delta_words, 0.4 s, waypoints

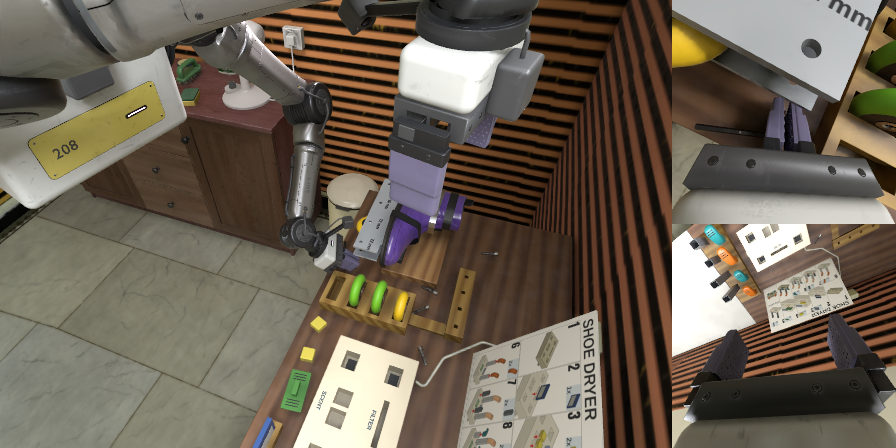R 84 211 278, 0 100 0, 58 0 82, 94. L 15 856 685, 76 65 -2, -3 0 -100, 5. Base. Camera 878, -2 72 70, 100 3 0

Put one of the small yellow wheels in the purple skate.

R right 0 L right 0 tipaway 0 open 23 B500500500
